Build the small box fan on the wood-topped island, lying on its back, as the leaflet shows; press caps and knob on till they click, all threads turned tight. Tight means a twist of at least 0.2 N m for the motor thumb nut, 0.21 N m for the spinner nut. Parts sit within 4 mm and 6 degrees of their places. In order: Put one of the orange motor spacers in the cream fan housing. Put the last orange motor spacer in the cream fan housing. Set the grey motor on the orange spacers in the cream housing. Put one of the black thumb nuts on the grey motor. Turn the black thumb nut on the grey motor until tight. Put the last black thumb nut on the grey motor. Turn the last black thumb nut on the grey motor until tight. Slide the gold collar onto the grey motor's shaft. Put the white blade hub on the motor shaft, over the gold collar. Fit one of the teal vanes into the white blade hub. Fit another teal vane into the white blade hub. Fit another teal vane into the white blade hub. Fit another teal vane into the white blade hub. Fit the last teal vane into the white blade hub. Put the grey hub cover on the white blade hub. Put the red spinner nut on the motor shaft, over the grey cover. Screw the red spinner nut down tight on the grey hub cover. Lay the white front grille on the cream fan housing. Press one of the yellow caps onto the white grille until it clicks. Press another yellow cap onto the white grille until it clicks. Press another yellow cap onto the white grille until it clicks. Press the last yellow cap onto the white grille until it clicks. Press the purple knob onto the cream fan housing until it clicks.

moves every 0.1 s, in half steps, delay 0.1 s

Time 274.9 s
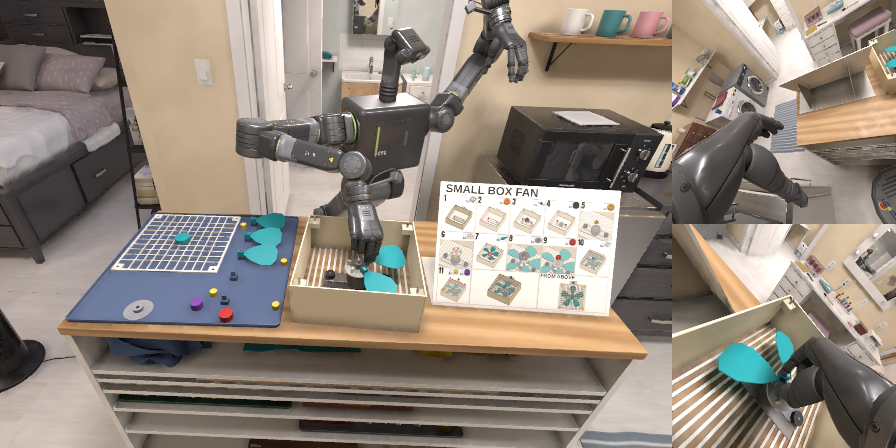C533 R525638425500600500525500403001t515535624i516557626m507545562r490543555l478542551e446586485 L626550540500600500460500592096t515512623i521394624m504394625r487393622l472396602e645540625

R496512502
R496514502
R496512502
R496512502
R496510502
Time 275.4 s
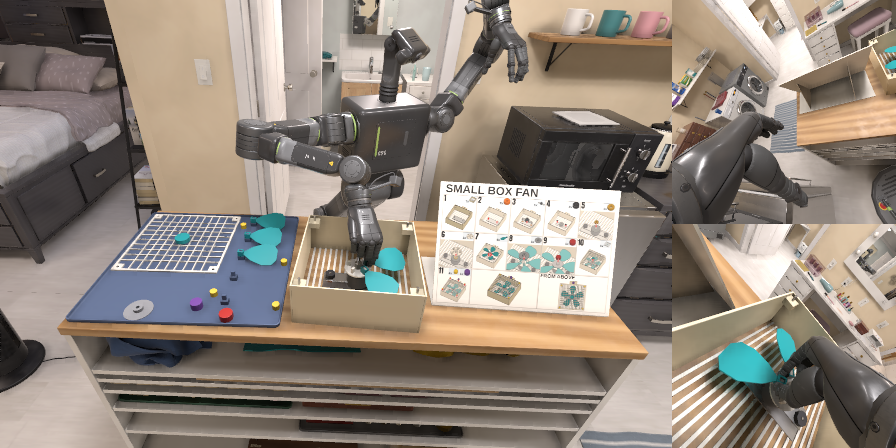C533 R525641426500600500525500403001t515535624i516557626m507545562r490543555l478542551e446587485 L626550540500600500460500592096t515512623i521394624m504394625r487393622l472396602e645540625

hold
hold
hold
Rt501508497i502492497
Rt500499500i500499500
Ri500501500
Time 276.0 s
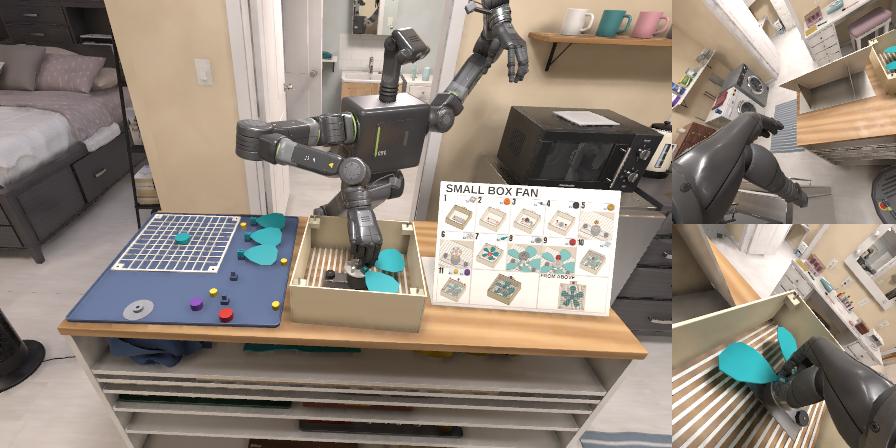C533 R525642426500600500525500403002t515534624i516557626m507545562r490543555l478542551e446587485 L626550540500600500460500592096t515512623i521394624m504394625r487393622l472396602e645540625

Rt500499500i499501500
Rt500498500i499502500
Rt500497500i499502500
Rt500495500i499507499m500499504r500498504l500498503
Rt500497500
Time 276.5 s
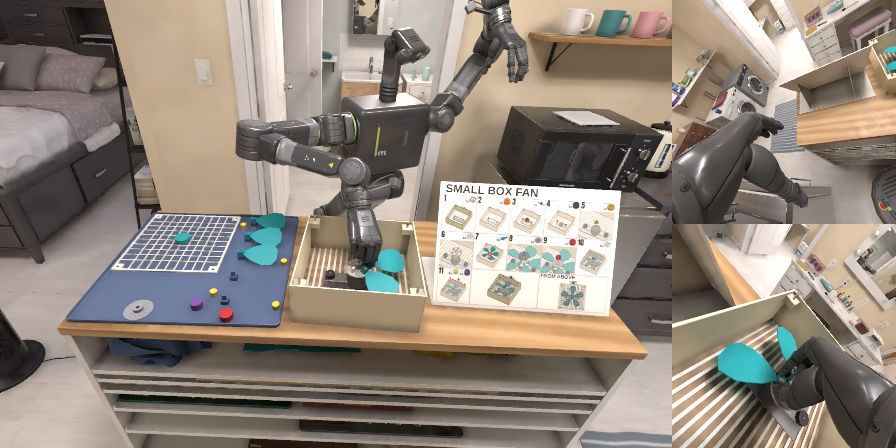C533 R525642426500600500525500403007t515531624i515560626m507545563r490543556l478542551e446587485 L626550540500600500460500592096t515512623i521394624m504394625r487393622l472396602e645540625

Ri500504500m500499508r500498507l501498506
Rm499500505l501500504
Rr500500502l500500502
R497498500m500500502r500500502l500500502
R497488500m500500502r500500502
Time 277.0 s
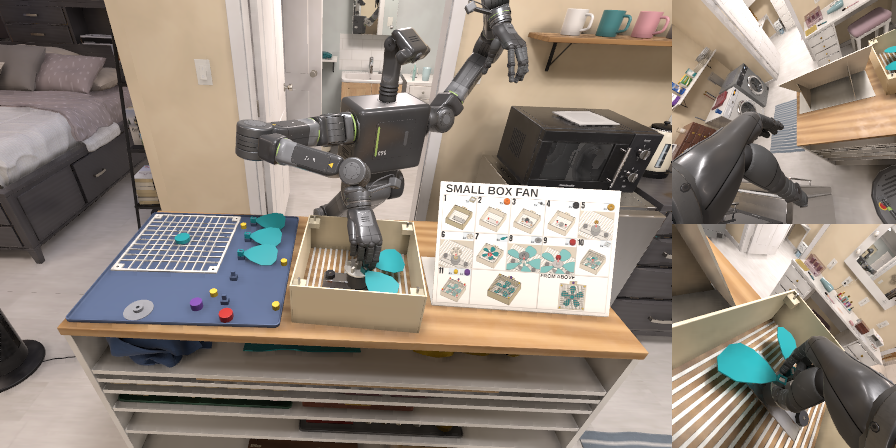C533 R525642426500600500525500403012t515528624i515566626m506544570r490541563l478540557e446587485 L626550540500600500460500592096t515512623i521394624m504394625r487393622l472396602e645540625

R496470502m500500502
R489446504m500500502r500500502l500500501
R479424506m500500502
R454422510500504500500e483480520
R423438518500508500500l501499501e460494537
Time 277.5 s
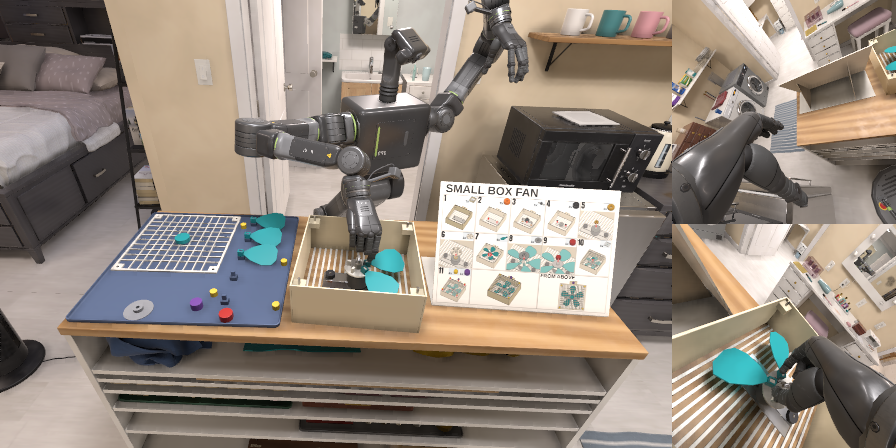C533 R524633426500600500525500403011t515528624i515565626m506544573r490540566l478540559e445585486 L626550540500600500460500592096t515512623i521394624m504394625r487393622l472396602e645540625

R390462526500510500500e437518557
R367476533500510500500e428538570
R355488535500512500500
R352492535501512498500
R351502537500514500500
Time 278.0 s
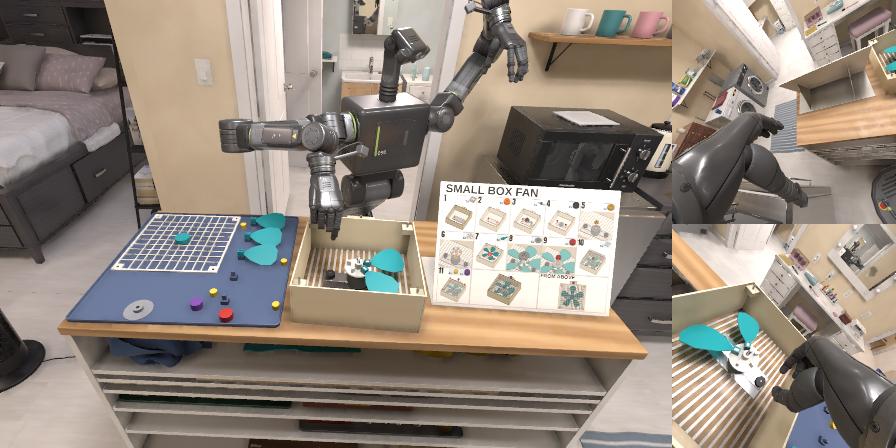C533 R499623432500600499517499401011t515528624i515565626m506544574r490540566l479539560e429592502 L626550540500600500460500592096t515512623i521394624m504394625r487393622l472396602e645540625

R354514536502512501500
R352526535502512501500e466570587
R355534532502512501500e476570582
R360544532500512500500e484566582
R370548530500512500500e491554574
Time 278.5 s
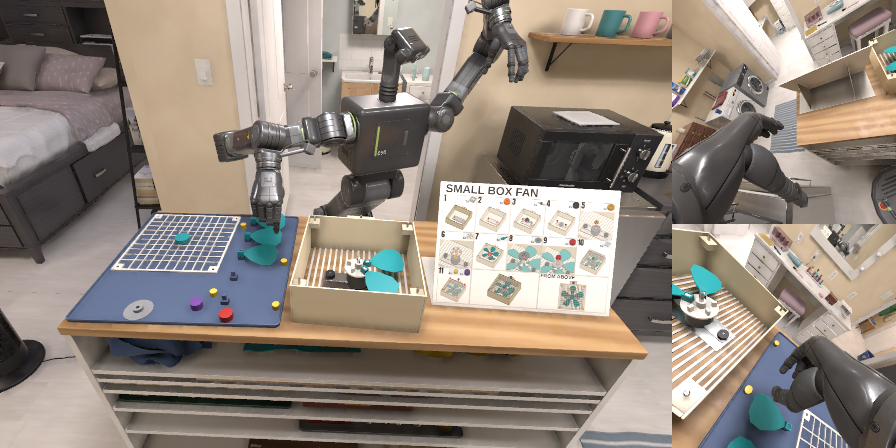C533 R460628442500600500506500400011t515528624i515565626m506544574r490540566l479539560e418613530 L626550540500600500460500592096t515512623i521394624m504394625r487393622l472396602e645540625

R390556526500510500500e496544565
R422566519502508501500e499532550
R453564512e500520537
R476556506e500510521
R489538504
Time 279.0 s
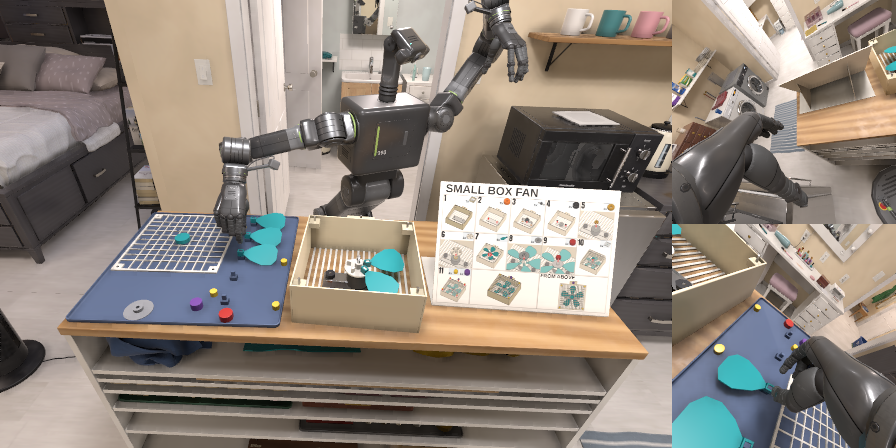C533 R441641446500600500499500400011t515528624i515565626m506544574r490540566l479539560e417620541 L626550540500600500460500592096t515512623i521394624m504394625r487393622l472396602e645540625

hold
hold
R497500500
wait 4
R497502500
hold
hold
hold
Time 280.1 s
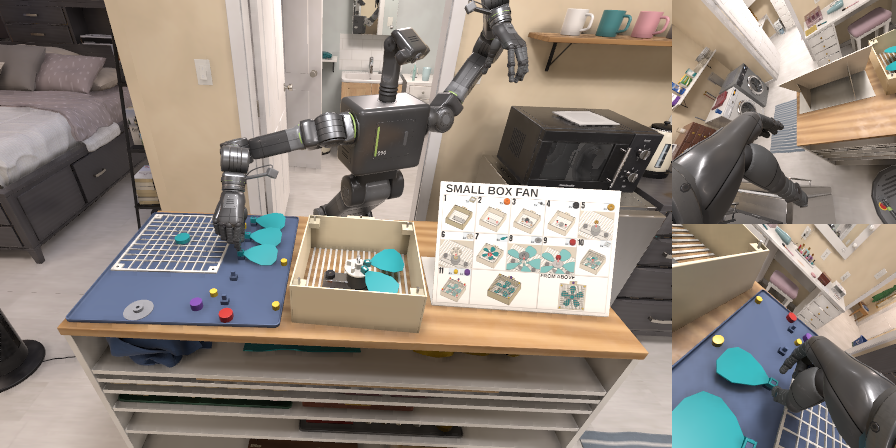C533 R440646447500600500499500400011t515528624i515565626m506544574r490540566l479539560e418621543 L626550540500600500460500592096t515512623i521394624m504394625r487393622l472396602e645540625

R497508500
R499516502
R499526502
R499530502
R497528500
R497522500
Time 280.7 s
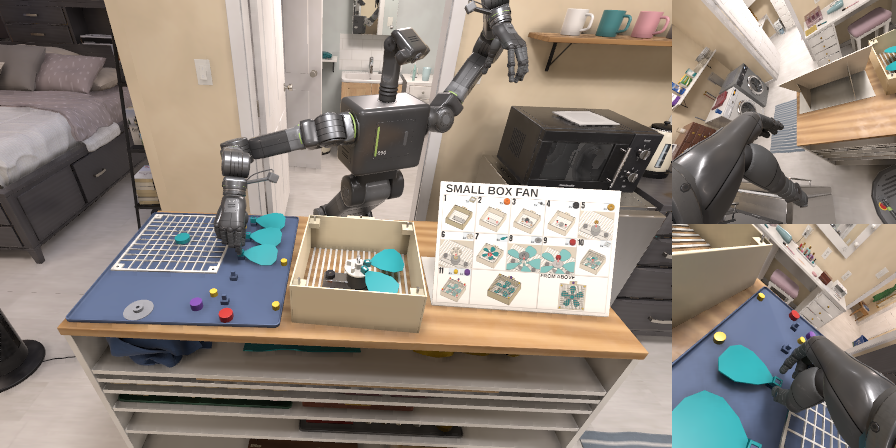C533 R440649447500600500499500400011t515528624i515565626m506544574r490540566l479539560e417621544 L626550540500600500460500592096t515512623i521394624m504394625r487393622l472396602e645540625

R497514500
hold
hold
hold
Rt500505500i500494500
hold
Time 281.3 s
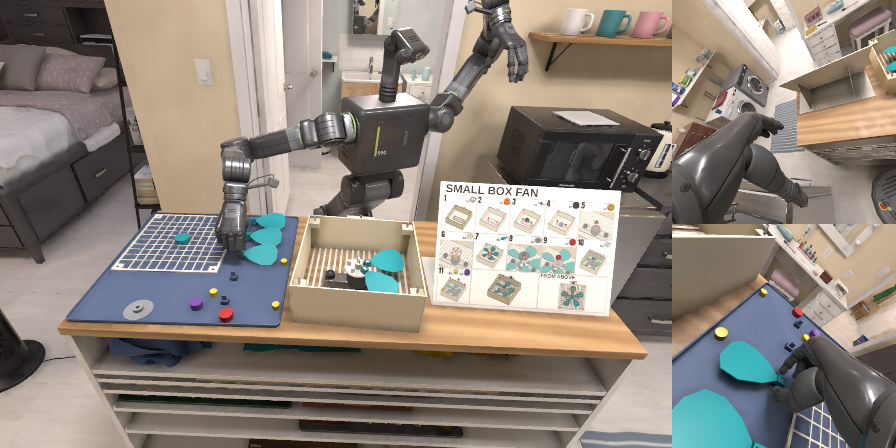C533 R440652446500600500499500400011t515528624i515565626m506544574r490540566l479539560e417621545 L626550540500600500460500592096t515512623i521394624m504394625r487393622l472396602e645540625

Ri500494500
Rt500504500i501494500
Rt500504500i501494500
Rt500500499i500497499
Rt501506498i501492497m500500499r500500499l500500499
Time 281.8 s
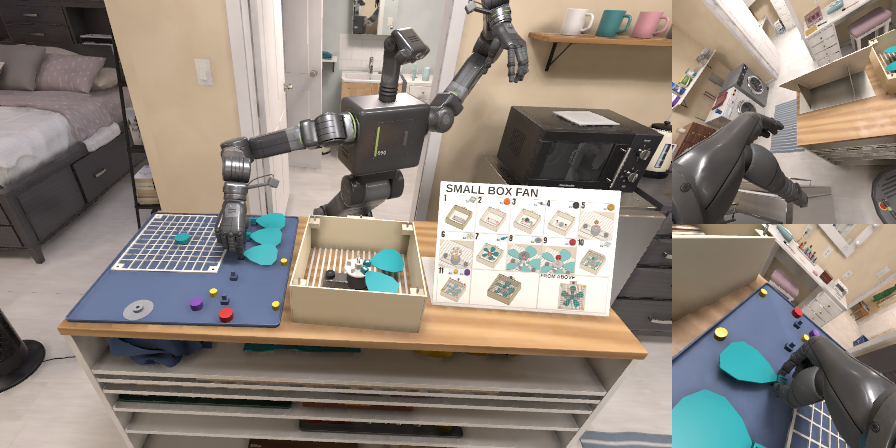C533 R440652446500600500499500400003t515533625i516558626m506544574r490540566l479539560e418621545 L626550540500600500460500592096t515512623i521394624m504394625r487393622l472396602e645540625

Rt501513495i502486494m500500497r500500497l500500497
Rt502517495i503482493l501500497
Ri503483493m500500497r500500497
Rm500500497r500500497l501501497
Rt502516494m500500497r500500497
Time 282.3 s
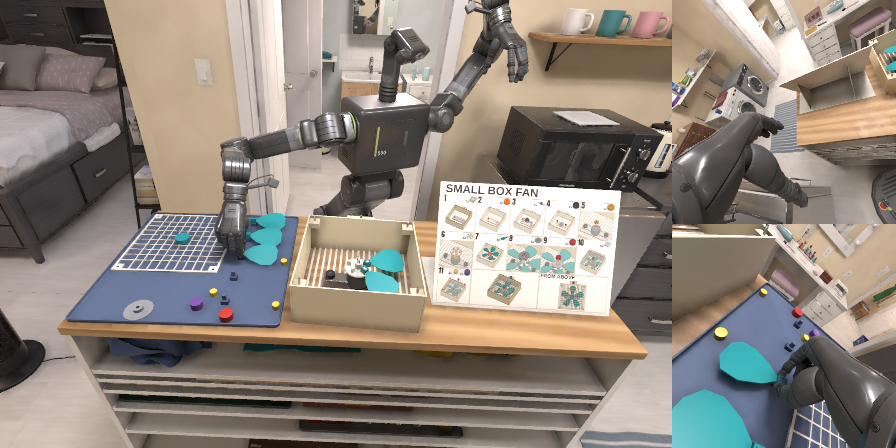C533 R440652446500600500499500400001t515534624i516556626m506544570r490540562l479539556e418621545 L626550540500600500460500592096t515512623i521394624m504394625r487393622l472396602e645540625

Rm500500497r500500497l500500498
Rm500500497r500500497l500500498
hold
R496498502m500500497r500501498l500501498
R496488502e501502493
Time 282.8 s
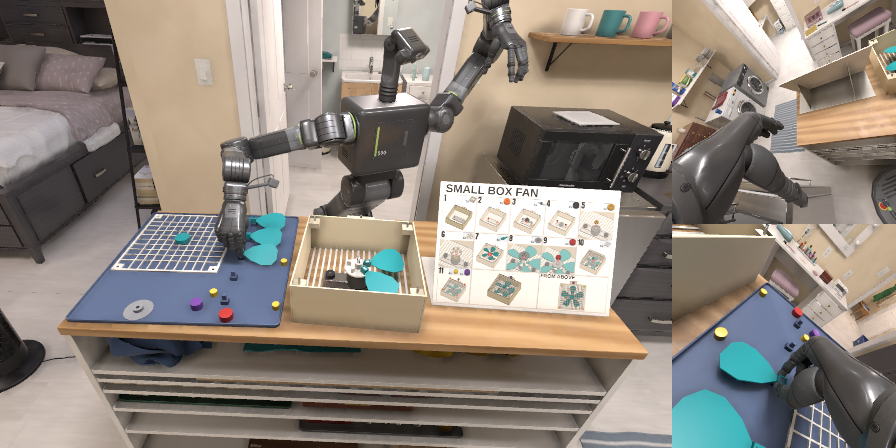C533 R440652446500600500499500400001t515535624i516556626m506544566r491540558l479540553e417621545 L626550540500600500460500592096t515512623i521394624m504394625r487393622l472396602e645540625

R499476502e501498487
R499464502m500501498r499501499l500501499e500498484
R502458501500498500500
R511442499500492500500
R525424496500484500500r500501499l500501500
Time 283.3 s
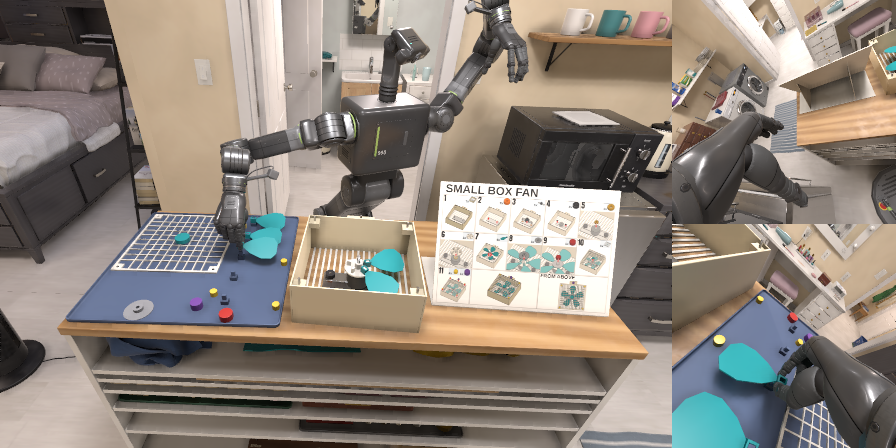C533 R441645446500600500500500400001t515534624i516556626m507545563r490542557l478541551e418622543 L626550540500600500460500592096t515512623i521394624m504394625r487393622l472396602e645540625

R549406490500472500500
R569400486500460500500e504458426
R584410483501450498500
R594432481501446498500
R608464480501438498500
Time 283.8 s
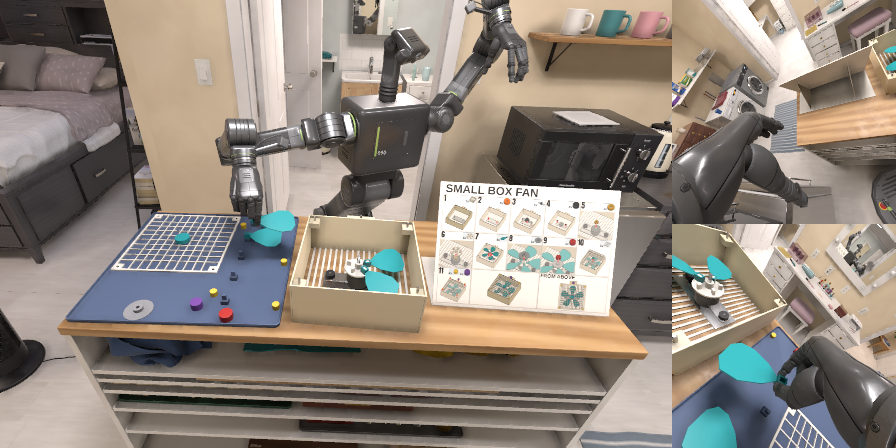C533 R456624443500600500529500404001t515534624i516556625m507545563r490542556l478542551e418614530 L626550540500600500460500592096t515512623i521394624m504394625r487393622l472396602e645540625

R620486478498430499500
R626502478498428499500
R630510476500426500500
R630512473501426498500
R632512474500424497500
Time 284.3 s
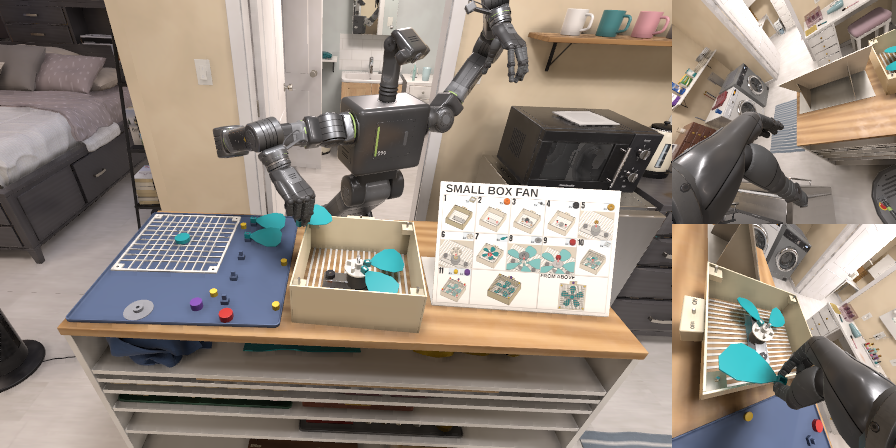C533 R486621437499600500577501436001t515534624i516556625m507545563r490542556l478542551e422600513 L626550540500600500460500592096t515512623i521394624m504394625r487393622l472396602e645540625

R626510475500428497500e573434405
R615512478498434499500e581440411
R597516481498444499500e579454423
R577528485498456499500e571478434
R548544491500472497500
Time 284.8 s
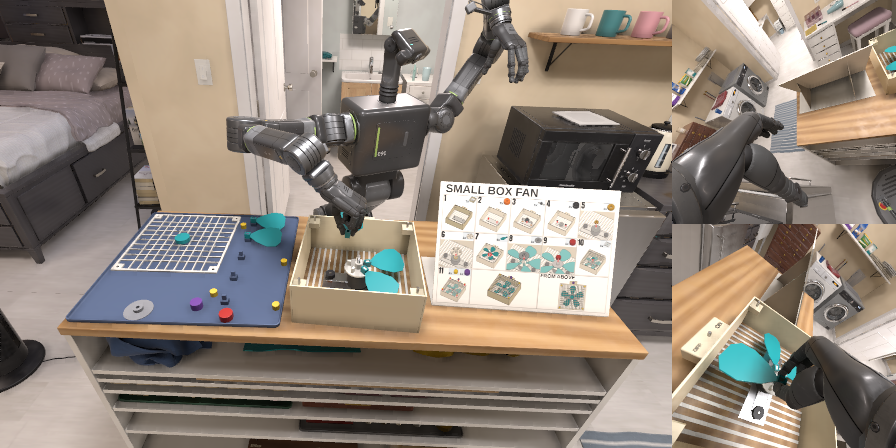C533 R516625431499600500599501490001t515534624i516556625m507545563r490542556l478542551e441585490 L626550540500600500460500592096t515512623i521394624m504394625r487393622l472396602e645540625

R524560497500484497500
R506558500
R500542500500498500500
R497522500
hold
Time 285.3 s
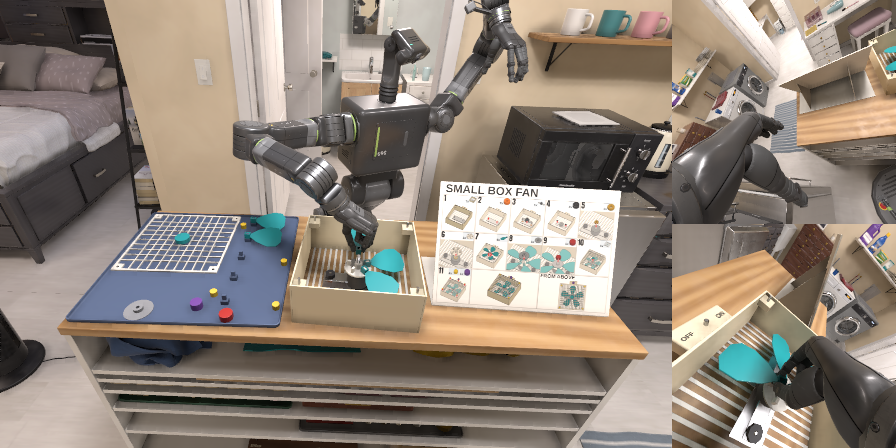C533 R520636430500600500600500497001t515534624i516556625m507545563r490542556l478542551e444588487 L626550540500600500460500592096t515512623i521394624m504394625r487393622l472396602e645540625

hold
hold
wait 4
R497502503498498499500
R497504503498494499500
R496506505500492500500
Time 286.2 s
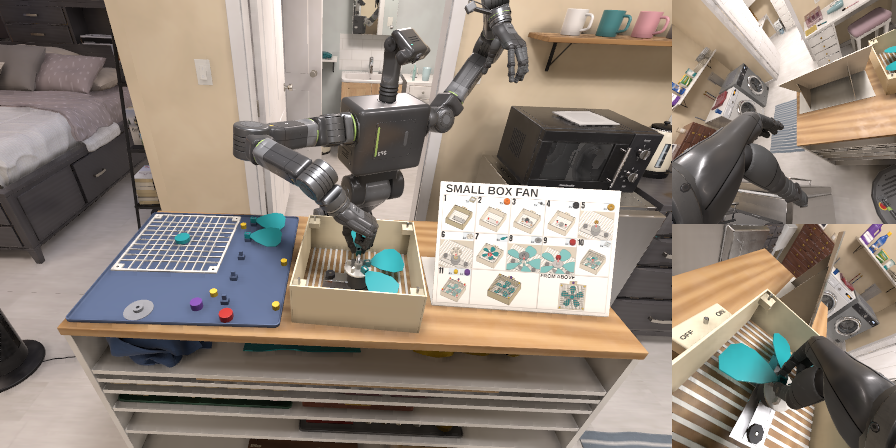C533 R520636430500600500600500497001t515534624i516556625m507545563r490542556l478542551e444589487 L626550540500600500460500592096t515512623i521394624m504394625r487393622l472396602e645540625

R497508503
R497510503
R496510502
R496510502
R497512500
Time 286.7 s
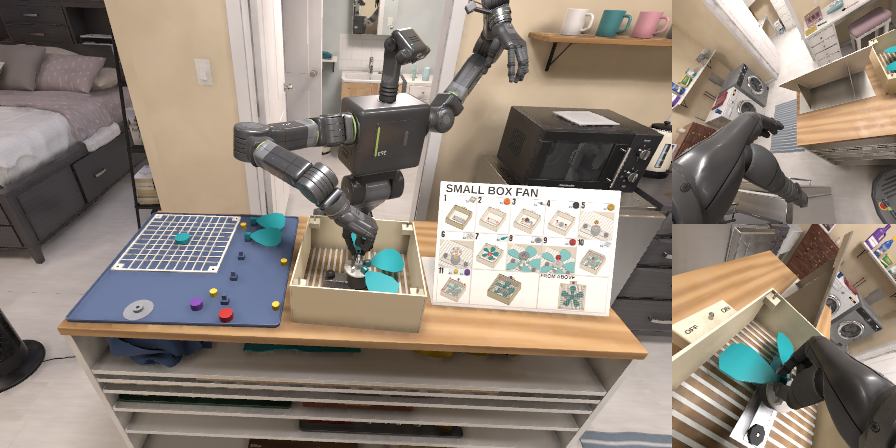C533 R520638430500600500600500501001t515534624i516556625m507545563r490542556l478542551e444589486 L626550540500600500460500592096t515512623i521394624m504394625r487393622l472396602e645540625

R497512500
R497512500
R497512500
R497514500
R497510500
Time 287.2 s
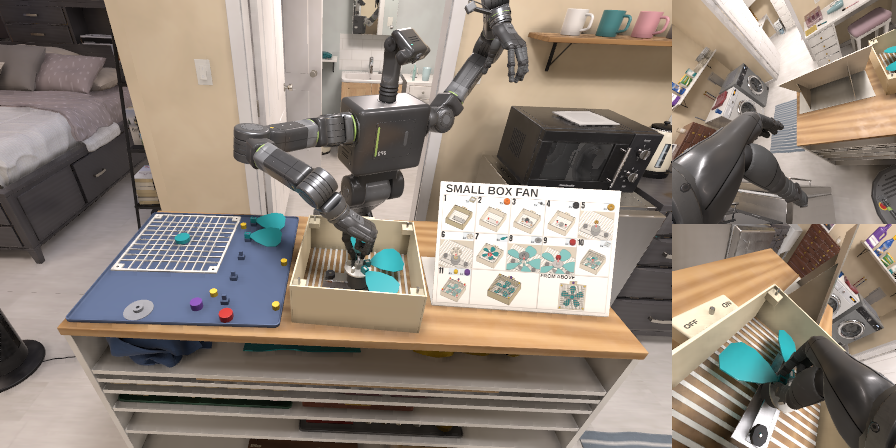C533 R520641430500600500600500501001t515534624i516556625m507545563r490542556l478542551e444590486 L626550540500600500460500592096t515512623i521394624m504394625r487393622l472396602e645540625

hold
hold
Rt501512496i502487495
Rt501504499i501496499
Rt500499500i500501500
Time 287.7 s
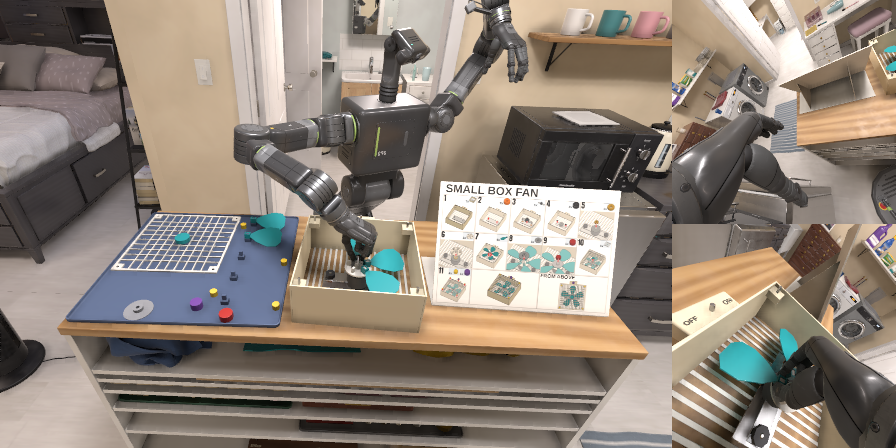C533 R520642430500600500600500501002t515534624i516557626m507545563r490542556l478542551e444591486 L626550540500600500460500592096t515512623i521394624m504394625r487393622l472396602e645540625

R497496500t500499500i500501500
R496480502t500498500i500502500
R493460502498502499500t500498500i499502500e506480500
R481442510498510499500t500495500i499507500m500500502r500499501l500499501
R463436518500520500500t500496500m500501504r500499504l500500503
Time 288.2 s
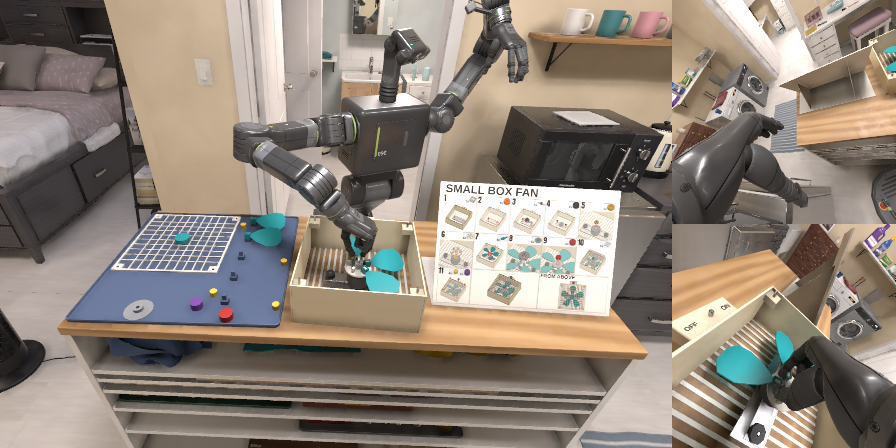C533 R519638430500600499600500500006t515531624i516560626m507545563r490542556l478542551e444590486 L626550540500600500460500592096t515512623i521394624m504394625r487393622l472396602e645540625

R431442533500538500500t500498500m500500505l500499504
R401452546500554500500m500498507r500499507l501497504
R379462556501566498500r500499505l501498504
R371468559501572498500m500499504r500499504l501499504
R367482561503576500500r500500502l500500502
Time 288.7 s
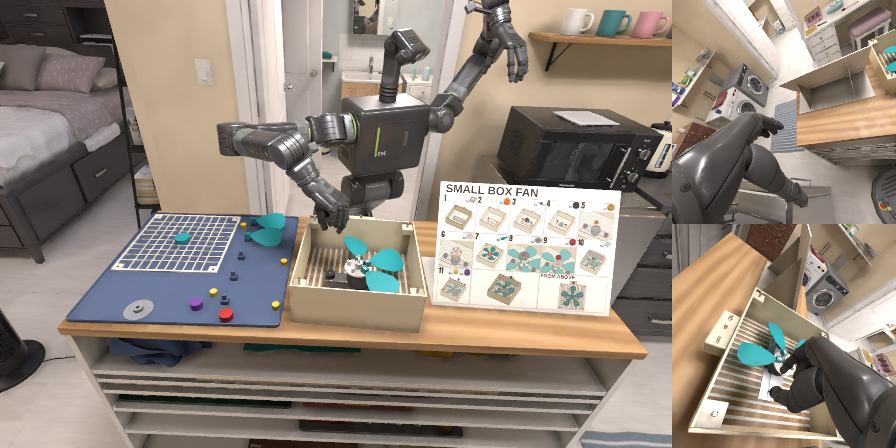C533 R499625440501600499592499461011t515528624i515566626m507543571r490540564l479539557e429594503 L626550540500600500460500592096t515512623i521394624m504394625r487393622l472396602e645540625

R367496561502576501500m499500502l500500502
R365514560502576501500r500500501
R364530561502576501500m500500502
R365540560502574501500e490578611
R368544560502572501500e501570605
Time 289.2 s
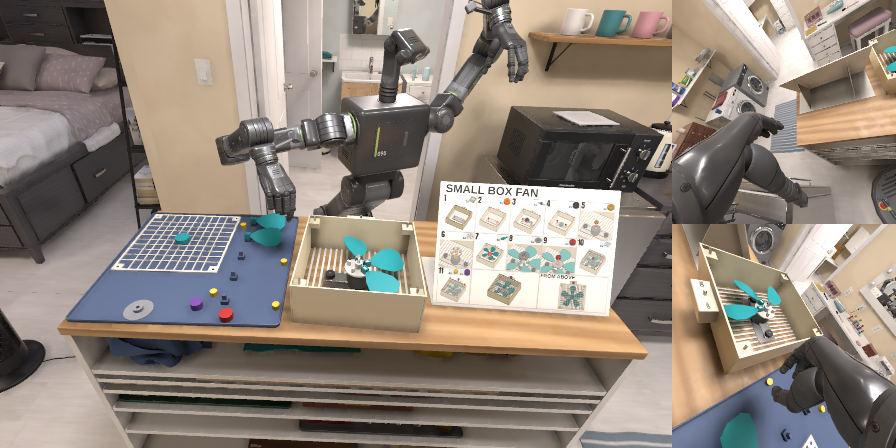C533 R465628456501600499546499411011t515528624i515566626m506543574r490540566l479539560e417618537 L626550540500600500460500592096t515512623i521394624m504394625r487393622l472396602e645540625

R377544555502568501500e508554594
R389548551502562501500e513542586
R416552538502546501500e513532570
R442560526502532501500e513526554
R470556513502516501500
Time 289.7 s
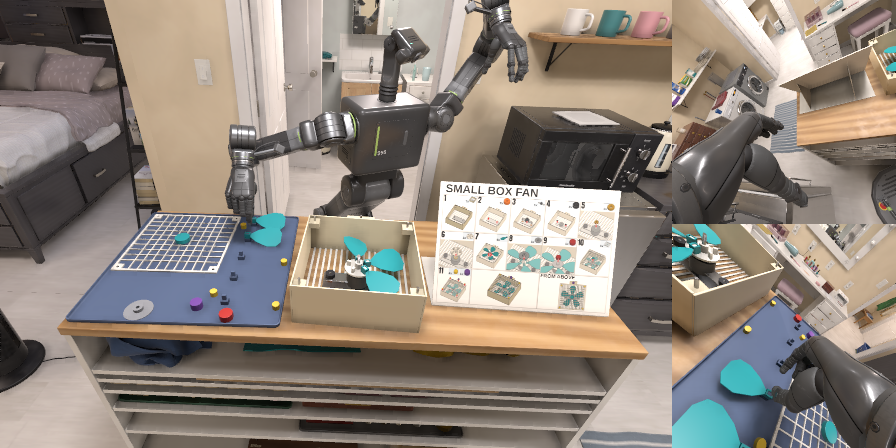C533 R443638467501600499504499400011t515528624i515566626m507543574r490540566l479539560e420628555 L626550540500600500460500592096t515512623i521394624m504394625r487393622l472396602e645540625

R485544505
R493526502
hold
hold
hold
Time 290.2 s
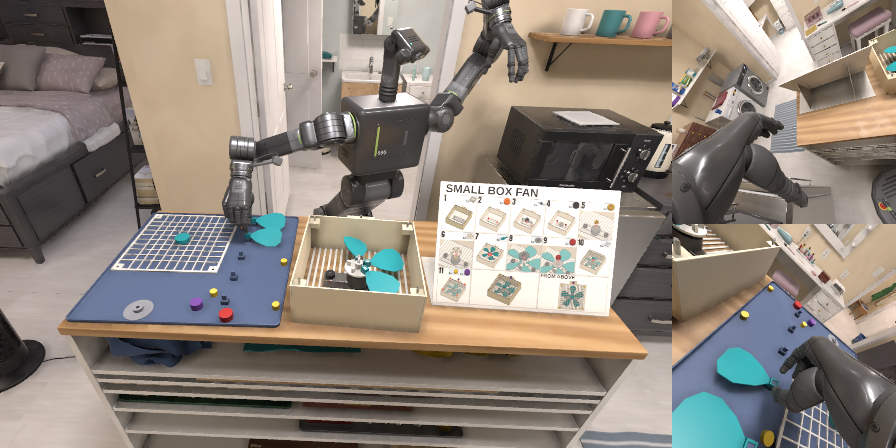C533 R440646468500600500499500400011t515528624i515566626m507543575r490540566l479539560e422631561 L626550540500600500460500592096t515512623i521394624m504394625r487393622l472396602e645540625

R497508500
R497516500
R497526500500502500500
R497528500
R497526500e504508501
R496520502
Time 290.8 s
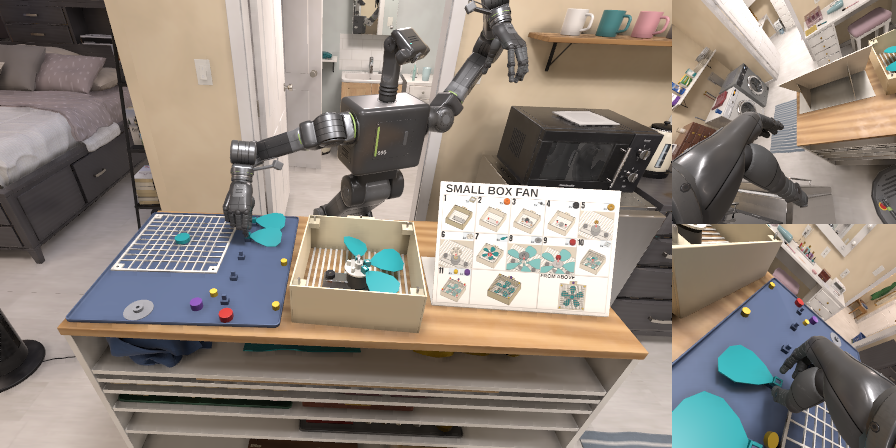C533 R440650468500600500498500400011t515528624i515566626m507543575r490540566l479539560e423632563 L626550540500600500460500592096t515512623i521394624m504394625r487393622l472396602e645540625

R496512502
R497506500
hold
hold
hold
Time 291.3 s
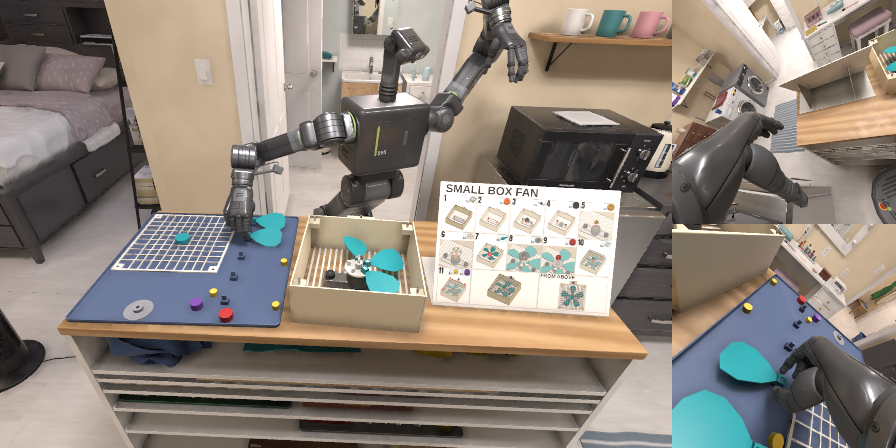C533 R440652468500600500498500400011t515528624i515566626m507543575r490540566l479539560e423633564 L626550540500600500460500592096t515512623i521394624m504394625r487393622l472396602e645540625

Rt500504501i501493500
hold
Rt500504500i501493499
Rt500506500i501493500
Ri500494500
Rt500501499i500498499
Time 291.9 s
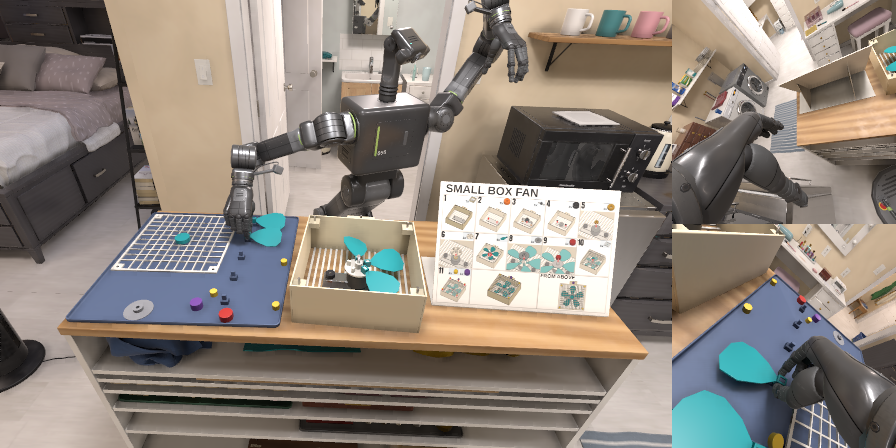C533 R440652468500600500498500400003t515533625i516558626m507543575r490540566l479539560e423633563 L626550540500600500460500592096t515512623i521394624m504394625r487393622l472396602e645540625

Rt501508497i501492496m500500498r500500499l500500499
R496502502t501514495i502486494m500500497r500500497l501500497
Rt502517494i503483493m500500497
Rm500500497r500500497l501501497
Rt501517494i503483493m500500497r500500497
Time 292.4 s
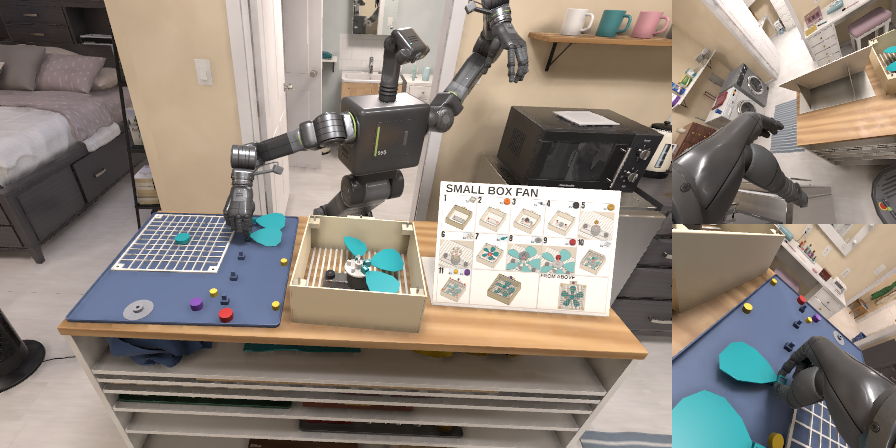C533 R440652468500600500498500400001t515534624i516557625m507543572r490540564l479539557e423633564 L626550540500600500460500592096t515512623i521394624m504394625r487393622l472396602e645540625

Rm500500497r500500497l500500498
Rm500500497r500500497l500500498
hold
Rm500500497r500501497l500501498
R497498500
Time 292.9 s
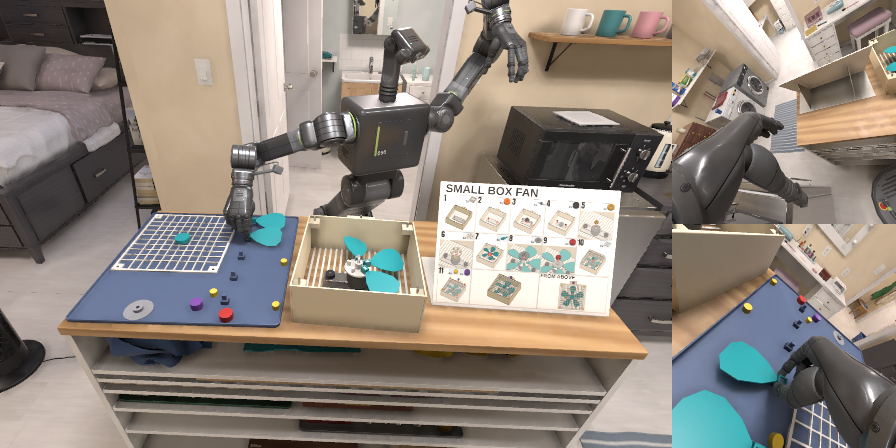C533 R440652468500600500498500400001t515535624i516557625m507544567r490540559l479540554e423633564 L626550540500600500460500592096t515512623i521394624m504394625r487393622l472396602e645540625

R497488500m500500497l500501498
R497474500r500501498
R499464502500498500500
R501456498500494500500m500501498r499501499l500501499e490486475
R514448493500480500500e489482458
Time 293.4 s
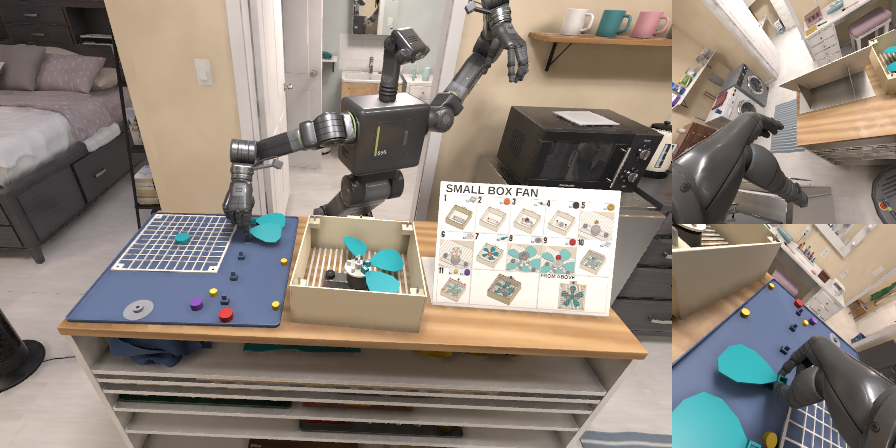C533 R441646468500600500500500400001t515535624i516557625m507544564r490542556l478541551e422631561 L626550540500600500460500592096t515512623i521394624m504394625r487393622l472396602e645540625

R527440484500466500500e485476444
R544438474500448500500e483466429
R555442468501436498500e483460419
R561444463501426498500e486456413
R564446463500424500500e491448407
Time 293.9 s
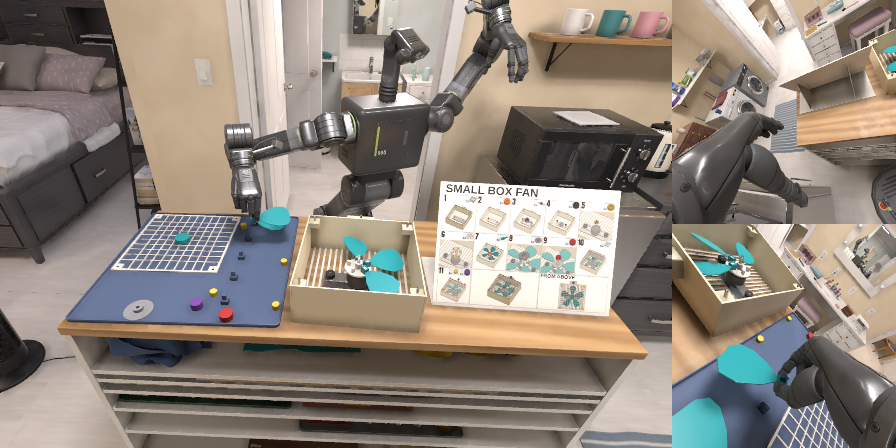C533 R452632461500600500542500409001t515535624i516557625m507545563r490542556l478542551e418624545 L626550540500600500460500592096t515512623i521394624m504394625r487393622l472396602e645540625

R566448462500424500500e497442404
R567452463500424500500e504436402
R567458463498422499500
R567468463498422499500
R566478462500422497500
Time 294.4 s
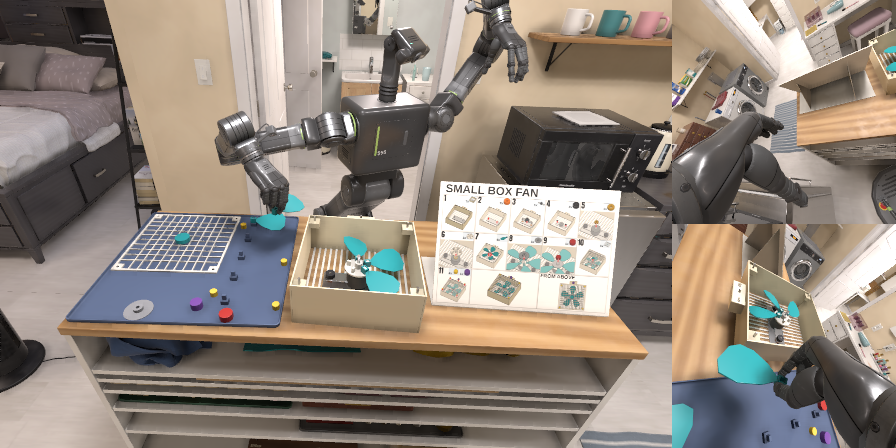C533 R467621453499600500585500447001t515535624i516557625m507545563r490542556l478542551e418612528 L626550540500600500460500592096t515512623i521394624m504394625r487393622l472396602e645540625

R566484462501422498500
R566490462500422500500
R568492462498422499500
R567496463498424499500
R567498463498424499500
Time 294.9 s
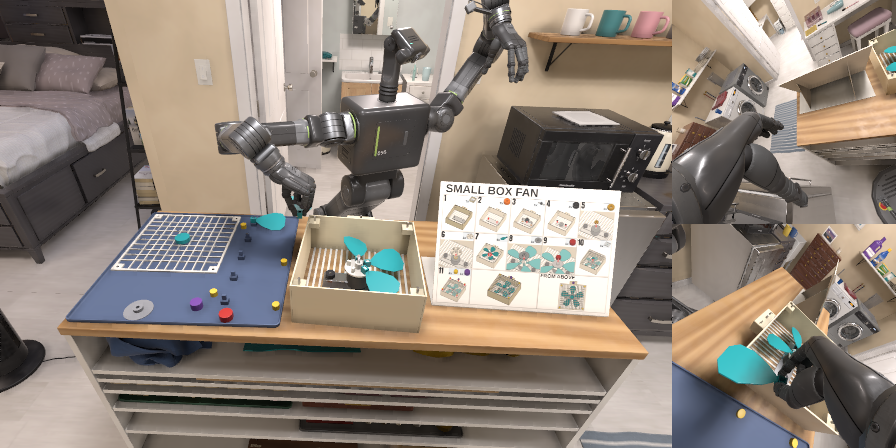C533 R484618443500600500599500510001t515535624i516557625m507545563r490542556l478542551e427594506 L626550540500600500460500592096t515512623i521394624m504394625r487393622l472396602e645540625

R566500462500422500500e600442401
R568500462500422500500t503516495r500501500e614448403
R568504462500422500500e624462410
R567510463497424500500e629476419
R562514466498428499500
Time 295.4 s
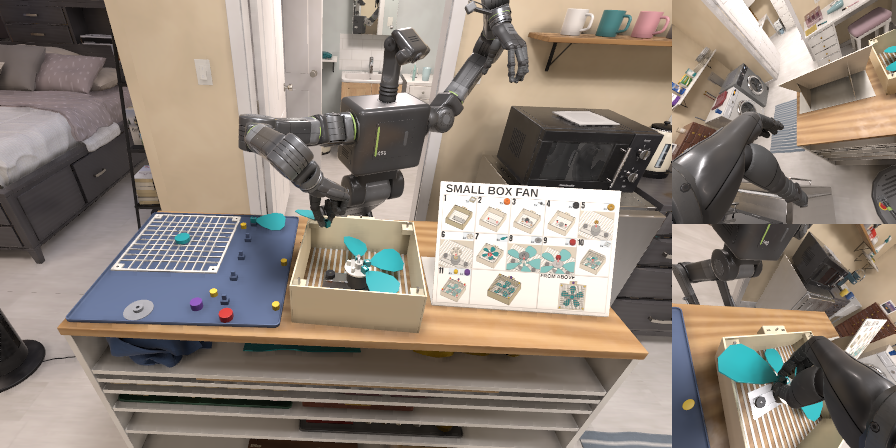C533 R500618433500600500573500568001t515535624i516556625m507545563r490543556l478542551e449582484 L626550540500600500460500592096t515512623i521394624m504394625r487393622l472396602e645540625

R553518470500436500500e631490442
R544526477500446500500e618480460
R534536482499458502500e600482474
R519552487497474500500e567498481
R508566494497484500500e536520486
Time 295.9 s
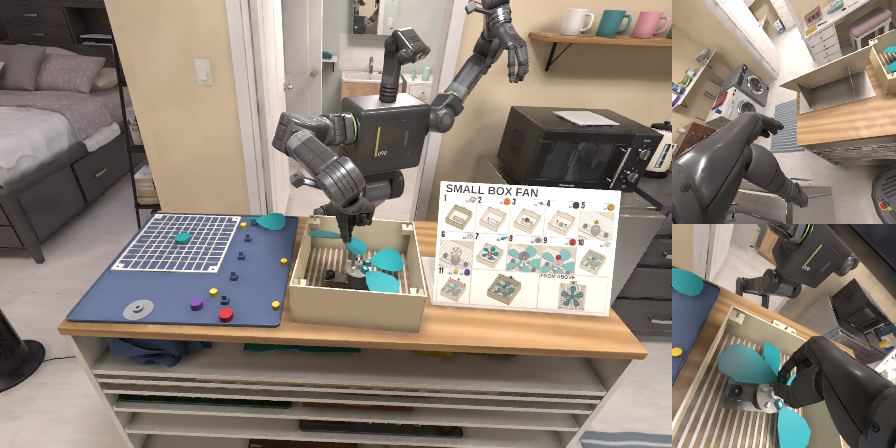C533 R513626426500600500534500594001t515535624i516556625m507545563r490543556l478542551e477578472 L626550540500600500460500592096t515512623i521394624m504394625r487393622l472396602e645540625

R500564500e518526486
R497550500e511528491
R497524500
R497512503
hold
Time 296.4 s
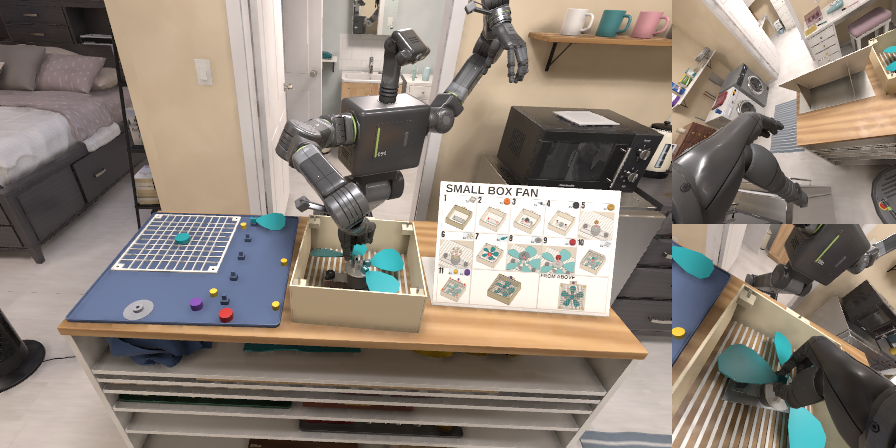C533 R513636426500600500531500595001t515535624i516556625m507545563r490543556l478542551e478583470 L626550540500600500460500592096t515512623i521394624m504394625r487393622l472396602e644541625

hold
hold
hold
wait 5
R496500505
hold
